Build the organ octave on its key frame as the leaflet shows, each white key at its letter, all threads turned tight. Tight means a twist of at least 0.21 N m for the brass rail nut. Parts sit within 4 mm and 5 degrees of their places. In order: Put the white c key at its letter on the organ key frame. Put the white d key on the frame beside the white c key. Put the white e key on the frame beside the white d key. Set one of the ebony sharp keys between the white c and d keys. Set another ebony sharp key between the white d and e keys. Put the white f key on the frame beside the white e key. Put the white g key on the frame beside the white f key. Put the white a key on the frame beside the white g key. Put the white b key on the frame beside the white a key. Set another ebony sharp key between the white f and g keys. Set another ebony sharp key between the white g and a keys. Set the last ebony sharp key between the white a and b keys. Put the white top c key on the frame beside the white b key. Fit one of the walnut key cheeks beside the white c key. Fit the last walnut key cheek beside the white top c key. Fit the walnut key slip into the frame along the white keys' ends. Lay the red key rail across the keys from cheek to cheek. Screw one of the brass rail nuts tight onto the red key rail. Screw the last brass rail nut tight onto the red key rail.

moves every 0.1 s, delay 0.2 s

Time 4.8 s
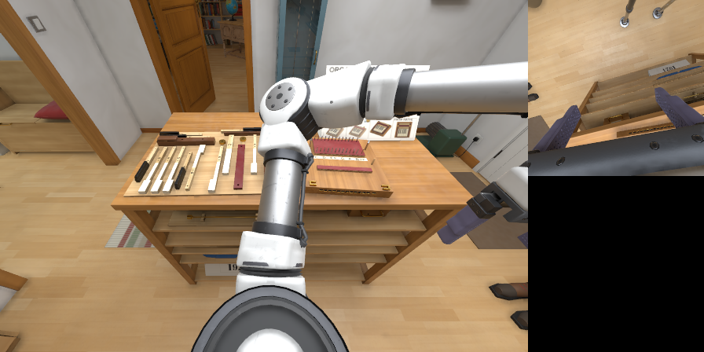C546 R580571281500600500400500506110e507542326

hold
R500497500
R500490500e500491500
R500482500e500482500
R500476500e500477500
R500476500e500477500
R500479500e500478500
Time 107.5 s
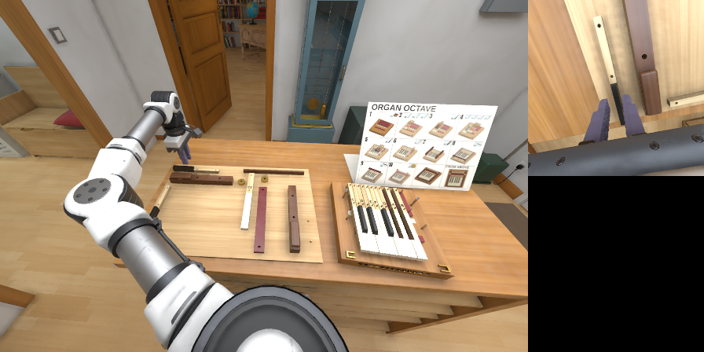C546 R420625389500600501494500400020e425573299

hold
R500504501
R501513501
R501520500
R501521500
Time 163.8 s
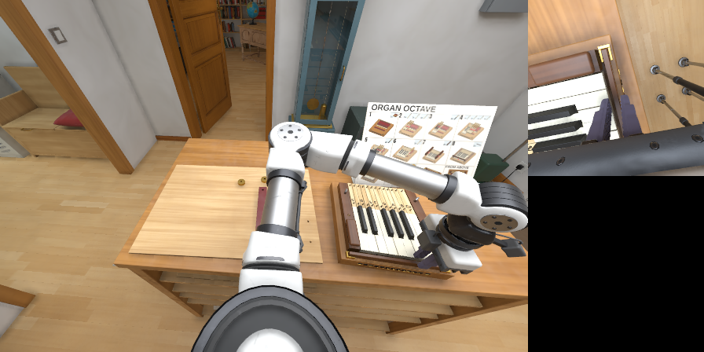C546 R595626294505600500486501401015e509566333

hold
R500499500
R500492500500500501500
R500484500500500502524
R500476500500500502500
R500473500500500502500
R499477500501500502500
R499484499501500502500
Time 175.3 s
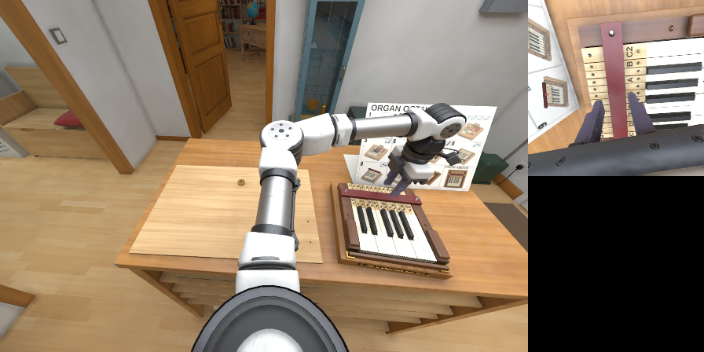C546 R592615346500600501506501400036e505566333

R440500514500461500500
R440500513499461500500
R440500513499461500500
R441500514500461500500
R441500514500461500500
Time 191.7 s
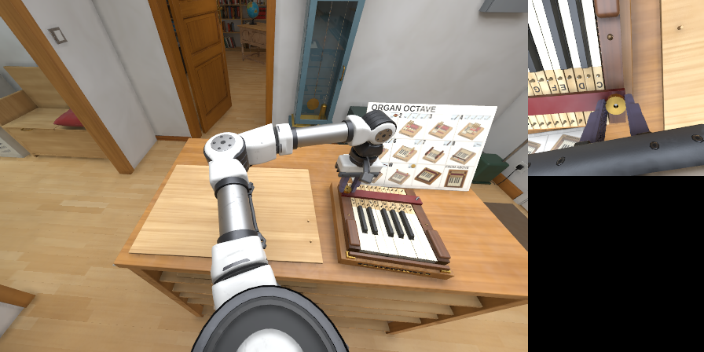C546 R563622350500600501401500511027e475572332

R500500500501562500500
R500500500501557500500
R500500500500537500500
R500500500500515501500
hold
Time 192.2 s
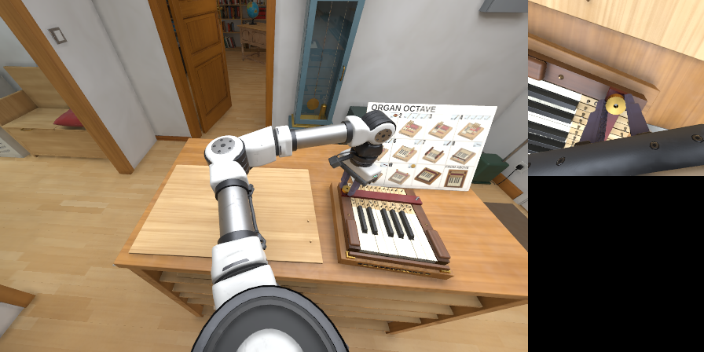C546 R563622350501600501460500592027e475575332

hold
R500500500501500500510
R500500500501500500508
hold
hold
R500500500500496500500
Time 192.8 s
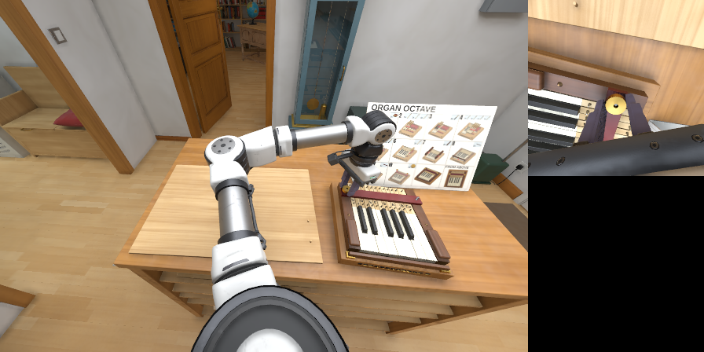C546 R563622350501600501466499594036e475575332

R500500500500475500500
R500500500500453500500e500500500
R500500500500441500500
R500500500499438499500
R500500500500438499500
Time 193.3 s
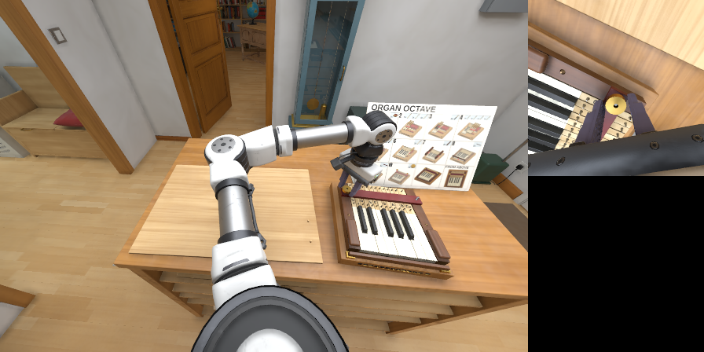C546 R563622350500600501436499577035e475574332

R500500500500438500500
R500500500500439500500
R500500500500439499500
R500500500500438499500e500498500
R500500500499438499500
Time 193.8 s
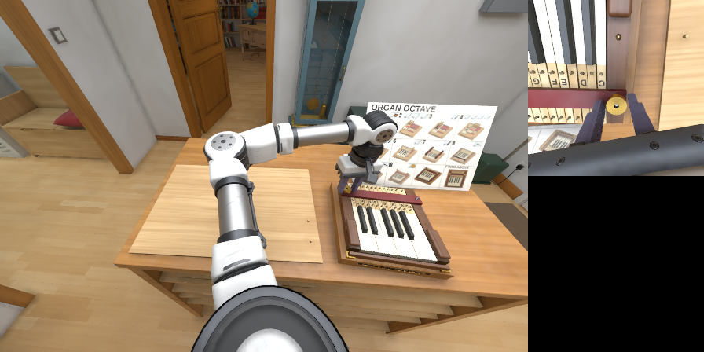C546 R563622350500600501403500478035e475571332

R500500500499438499500
R499500500500438500500
R500500500500439500500
R500500500500439500500
R500500500500438500500
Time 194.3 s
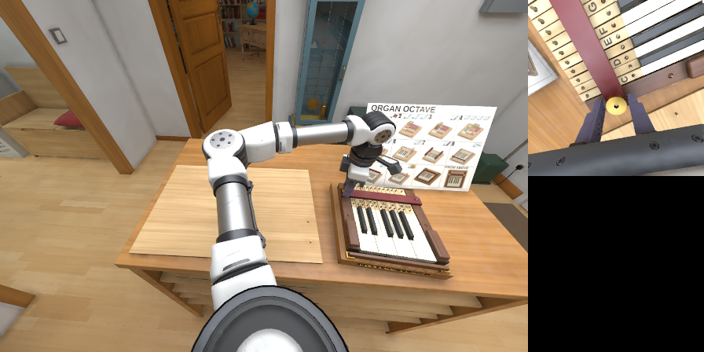C546 R563622350500600501477501403035e474570331

R500500500500438500500
R500500500500439499500
R500500500500439499500
R500500500500438500500e499493498
R500500500500438500500
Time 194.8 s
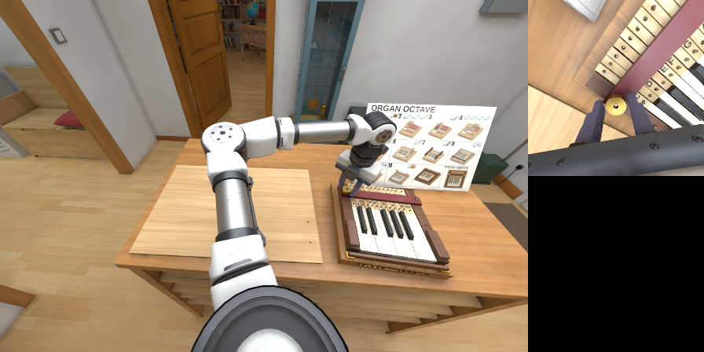C546 R563622350500600501576500435035e474565331

R500500500500438500500
R500499500500439500500
R500499500500439499500
R500500500500438500500e501491498
R500500500500438500500
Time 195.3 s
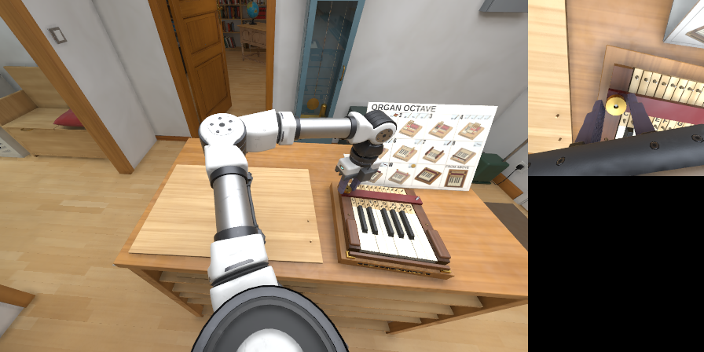C546 R563622350500600501592499540035e475559330

R500500500500443500465
R500500500500463500500
hold
hold
R500500500500500500500
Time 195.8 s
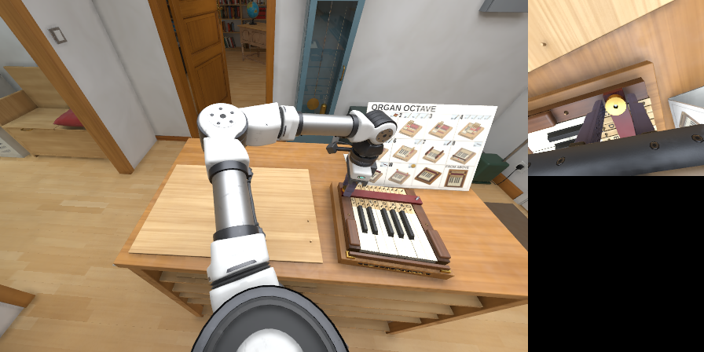C546 R563622350500600501519499598035e475554329

hold
R500500500500504500500
R500500500500524500500
R500500500500547500500
R500500500500559500500
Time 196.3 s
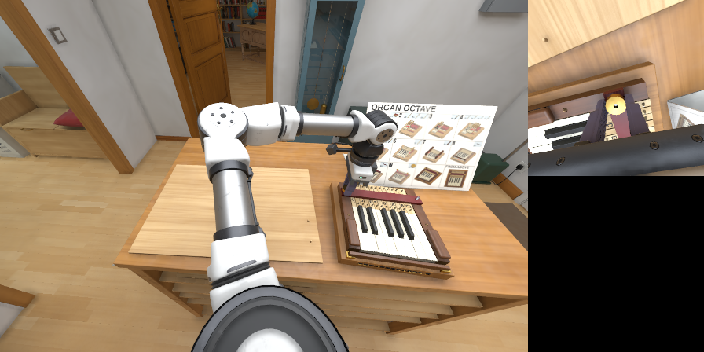C546 R563622350500600501519499598027e476554329

R500500500500562500500
R500500500500562500500
R500500501500562500500e499514503
R500500501500561500500
R500500501500561500500
